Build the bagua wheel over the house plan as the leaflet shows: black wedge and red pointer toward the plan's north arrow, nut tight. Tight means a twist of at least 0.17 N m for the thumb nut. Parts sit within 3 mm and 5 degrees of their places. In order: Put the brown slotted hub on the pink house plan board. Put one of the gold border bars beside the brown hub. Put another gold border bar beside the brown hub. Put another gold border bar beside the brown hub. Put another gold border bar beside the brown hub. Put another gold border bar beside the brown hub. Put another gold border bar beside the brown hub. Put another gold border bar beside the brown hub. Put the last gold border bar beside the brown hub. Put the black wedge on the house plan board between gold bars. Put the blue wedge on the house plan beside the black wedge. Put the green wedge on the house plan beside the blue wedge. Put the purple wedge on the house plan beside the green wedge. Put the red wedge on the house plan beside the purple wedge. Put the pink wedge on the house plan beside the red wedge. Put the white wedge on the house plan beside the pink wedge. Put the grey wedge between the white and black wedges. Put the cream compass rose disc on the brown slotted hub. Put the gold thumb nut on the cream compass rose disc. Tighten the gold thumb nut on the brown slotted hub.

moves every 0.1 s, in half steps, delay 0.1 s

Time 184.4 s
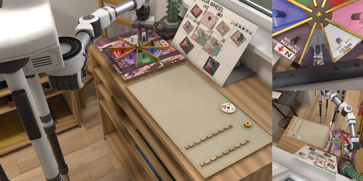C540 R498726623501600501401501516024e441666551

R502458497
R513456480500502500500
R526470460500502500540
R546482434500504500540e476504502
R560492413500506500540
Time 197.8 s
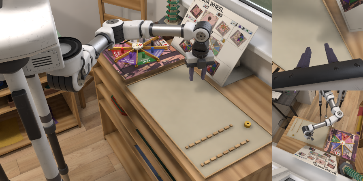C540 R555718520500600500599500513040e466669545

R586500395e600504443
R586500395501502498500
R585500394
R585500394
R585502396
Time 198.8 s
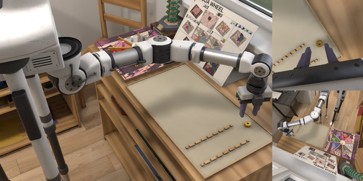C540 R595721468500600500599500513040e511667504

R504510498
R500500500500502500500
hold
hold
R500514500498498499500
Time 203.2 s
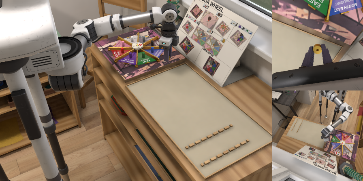C540 R523715562500600500540500592023e433671551

R417500600500468500500
R419500602500470500500e458504495
R420500600502474501500e464500495
R421504596502476501500
R429506589502480501500
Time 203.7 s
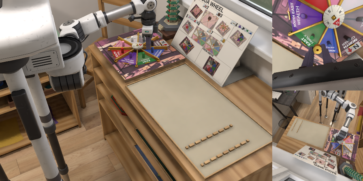C540 R499715591500600500511500599023e419670550

R447516565500488500500
R468522538500494500500
R487516517
hold
R500500500
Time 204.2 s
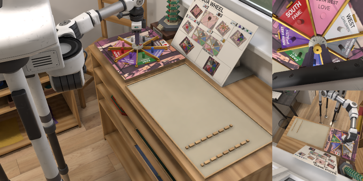C540 R489719604500600500502500600023e417671550

hold
hold
R500502500
R500506500
R498508499
R500508497
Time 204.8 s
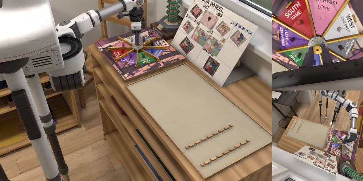C540 R489720604500600500502500600023e417671550

R501508498
R500508500
R500506500
R500506500
hold
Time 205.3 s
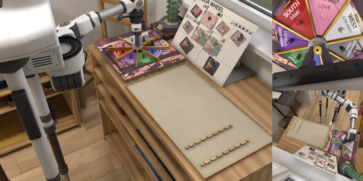C540 R489722604500600500502500600023e417672549

hold
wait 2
R499502502500546500500
R499502502500594500500
R499502502500614500500
R499502502498614499500
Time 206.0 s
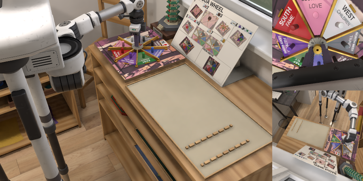C540 R489722604500600500534500594023e417671549

R499502502498614499500
R499502502498616499500
R499502502500616500500e502500501
R500502503500616500500
R500502503498616499500
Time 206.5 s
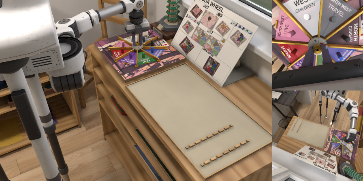C540 R489722604500600500598500518023e416669550

R500502503498616499500
R500502503500616500500
R500502503500616500500
R502502501498616499500
R502502501498614499500
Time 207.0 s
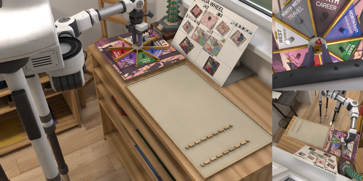C540 R489722604500600500564500423023e416667550

R502502501498616499500
R502500501498616499500e498500499
R502500501498616499500
R502502501498614499500
R502502501498614499500
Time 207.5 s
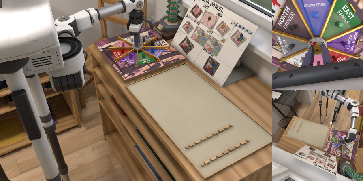C540 R489722604500600501465500406023e416666550

R502502501497616500500
R502502501497616500500
R500500500498616499500
R500500500498614499500e500504500
R500500500497614500500
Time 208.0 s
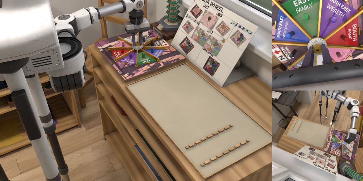C540 R489722604500600501401500483023e416664550

R500500500498616499500
R500502500498608499500
R500500500500568500500
R500500500500526500500
hold
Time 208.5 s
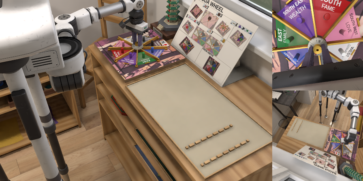C540 R489722604500600500427500568023e416664550

hold
R500502500500500500515
R500502500500500500509
hold
R500500500
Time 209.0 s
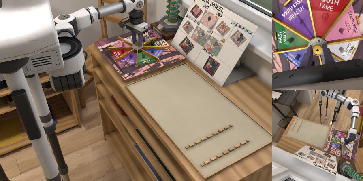C540 R489722604500600500428500569031e416664550

hold
hold
R500500500500492500500
R500500500500454500500
R500500500500410500500
R500500500500388500500
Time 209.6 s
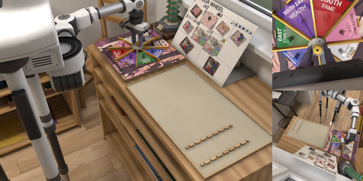C540 R489722604500600500419500559032e416664550

R500500500502384501500
R500500500502384501500e500508500
R500500500500384500500
R500500500500384500500
R500498500502384501500
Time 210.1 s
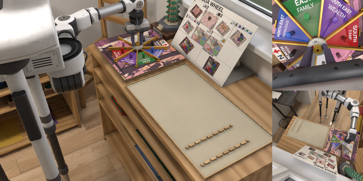C540 R489722604500600500408500460032e416665550

R500500500502384501500
R500502500500386500500
R500502500500386500500e503512500
R500500500502384501500
R501500498502384501500
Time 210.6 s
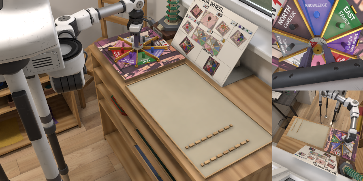C540 R489722604500600500489500401032e416666550

R500500500502384501500
R500500500500384500500
R500500500500384500500
R500500500502384501500
R500500500502384501500
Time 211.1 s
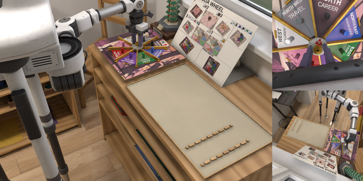C540 R489722604500600500581500442032e416667550

R500500500502384501500e503514500
R500500500502384501500
R500500500502384501500
R500500500502384501500
R500502500500384500500
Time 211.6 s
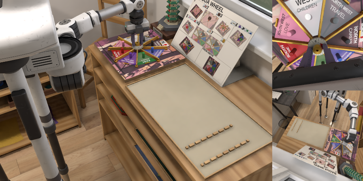C540 R489722604500600500591500542032e417670550

R500500500500384500500
R500500500502384501500
R500500500502392501469
R500500500500432500500
R500500500500474500500
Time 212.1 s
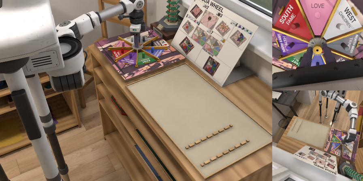C540 R489722604500600500509500600032e417672549

hold
hold
hold
R500500500500508500500
R500500500500548500500
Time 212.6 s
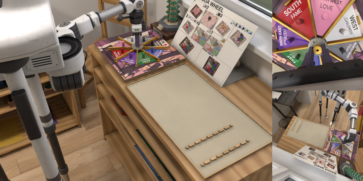C540 R489722604500600500498500600023e417672549

R500500500500590500500
R500500500500612500500
R500500500498616499500
R500500500498616499500
R500500500498616499500e502498501
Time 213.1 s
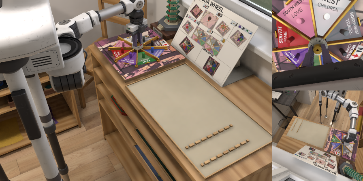C540 R489722604500600500574500567023e416670550

R500500500498616499500
R502500501498616499500
R502500501498616499500
R502500501498616499500
R502500501498616499500
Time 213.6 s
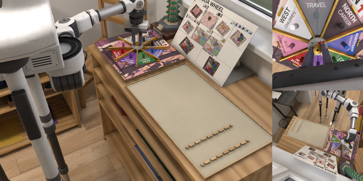C540 R489722604500600500595500468023e416668550

R502500501498616499500
R502500501498616499500
R502500501498616499500e498498499
R502500501498618499500
R502500501498618499500
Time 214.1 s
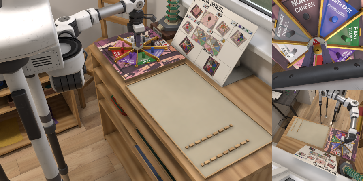C540 R489722604500600500519500402023e416666550

R502500501498616499500
R502500501498616499500
R502500501498616499500e498502499
R502500501498616499500
R502500501497616500500
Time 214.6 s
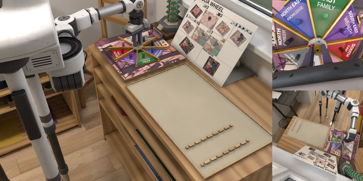C540 R489722604500600501423501436023e416665550

R500500500497616500500
R500500500498616499500
R500500500498616499500
R500500500498616499500
R500500500498608499500
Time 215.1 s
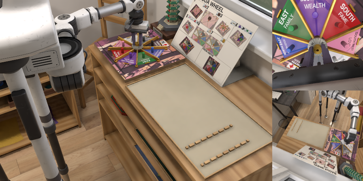C540 R489722604500600500407500536023e416664550

R500500500500570500500e500506500
hold
R500500500500504500500
hold
R500500500500500500514
R500500500500500500509
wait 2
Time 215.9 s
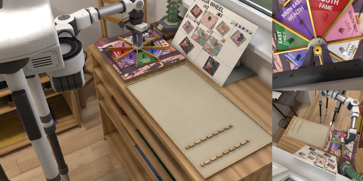C540 R489722604500600500429500570023e416665550

hold
hold
R500500500500492500500
R500500500500454500500
R500500500500412500500
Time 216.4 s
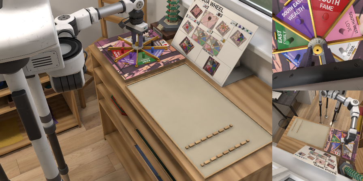C540 R489722604500600500425500566032e416665550

R500500500500388500500
R500500500500384500500
R500500500502384501500
R500500500500384503500
R500500500500384500500
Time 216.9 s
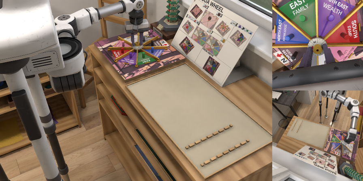C540 R489722604500600500408500462032e416665550

R500500500500384500500e498508499
R500500500502384501500
R500500500502384501500
R500500500502384501500
R500500500500384500500
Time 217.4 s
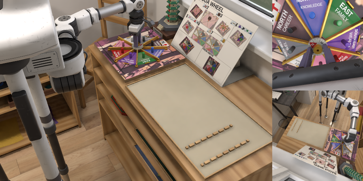C540 R489722604500600500478500403032e416666550

R500500500500384500500e503514500
R500500500502384501500
R500502500502386501500
R500502500502386501500
R500500500502384501500
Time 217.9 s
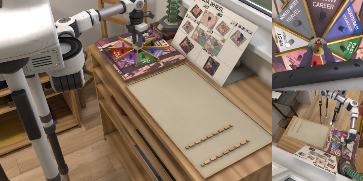C540 R489723604500600500574500432032e416668550

R500500500502384501500
R500500500502384501500
R500500500502384501500
R500500500502384501500
R500500500502384501500
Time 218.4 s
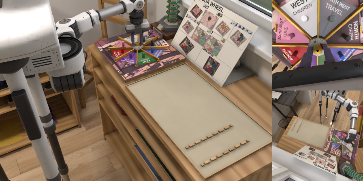C540 R489723604500600500595500531032e417669550

R500500500500384500500e501514498
R500500500501384498500
R500500500502384501500
R500498500502392501469
R501500498500432500500
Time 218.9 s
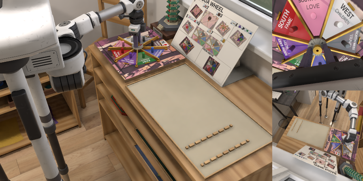C540 R489722604500600500520500598032e416671549

R500502500500474500500
hold
R500500500
hold
R500500500500508500500
R500500500500548500500
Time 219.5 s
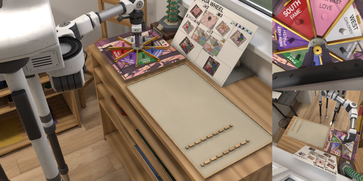C540 R489723604500600500499500600023e417672549

R500500500500590500500
R500500500500610500500
R500500500498614499500
R500500500498616499500
R500500500498616499500e502498501
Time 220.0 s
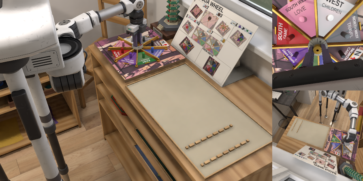C540 R489723604500600500568500574023e416670550

R500500500498616499500
R500500500498616499500
R500500500498616499500
R500500500498616499500
R500500500498616499500
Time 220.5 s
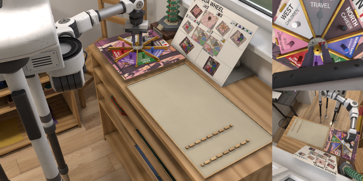C540 R489723604500600500597500477023e416668550

R500500500498616499500
R500500500498616499500
R500500500498616499500e502498501
R500500500498616499500
R500500500497616500500
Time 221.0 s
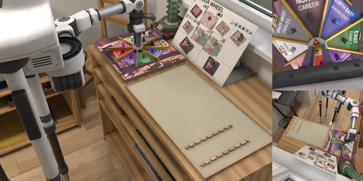C540 R489723604500600500528500404023e416666550

R500500500497616500500
R500500500498616499500
R500500500498616499500
R500500500498616499500e500502500
R500500500497616500500
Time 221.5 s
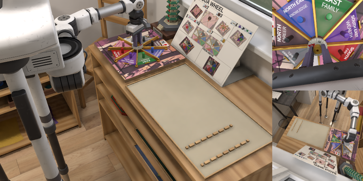C540 R489723604500600501430501429023e416665550

R500500500497616500500
R500500500498616499500
R500500500498616499500
R500500500498616499500
R500500500498608499500
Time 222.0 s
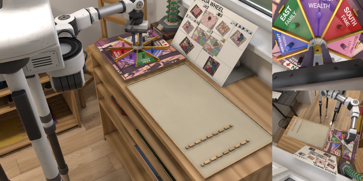C540 R489723604500600500403500526023e416664550

R500500500500570500500
hold
R500500500500504500500
hold
R500500500500500500515
R500500500500500500509
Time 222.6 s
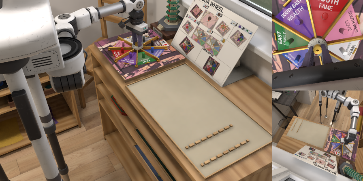C540 R489723604500600500429500571023e416664550

hold
hold
hold
hold
R500500500500492500500
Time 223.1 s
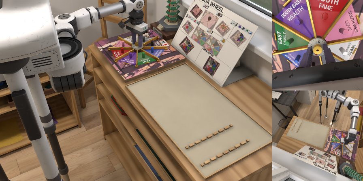C540 R489723604500600500429500571032e416664550

R500500500500454500500e498506499
R500500500500412500500
R500500500502388501500
R500500500502384501500
R500500500500384500500
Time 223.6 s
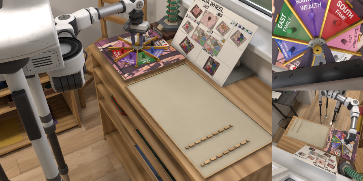C540 R489723604500600500403500524032e416664550

R500500500500384500500e498508499
R500500500502384501500
R500500500502384501500
R500500500502384501500
R500500500500384500500
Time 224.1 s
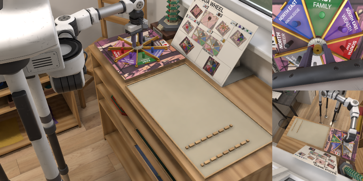C540 R489723604500600500431500427032e416665550

R500500500500384500500e503512500
R500500500502384501500
R500502500502386501500
R500502500502386501500
R500500500502384501500
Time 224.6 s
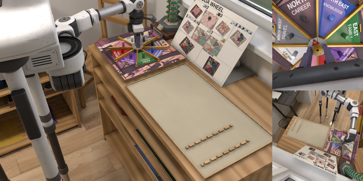C540 R489723604500600500529500404032e416667550

R500500500502384501500
R500500500500384500500
R500500500500384500500
R500500500502384501500
R500498500502384501500
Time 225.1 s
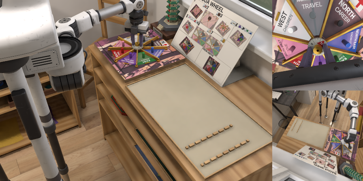C540 R489723604500600499598500479032e416668550

R500498500502384501500e501514498
R500500500502384501500
R501502498502384501500
R500500500502384501500
R500500500502384501500
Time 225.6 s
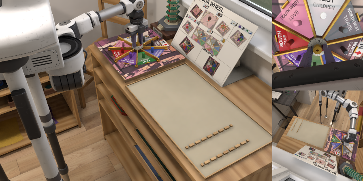C540 R489723604500600500566500575032e417671549

R500500500500392500469
R500500500500432500500
R500500500500474500500
hold
hold
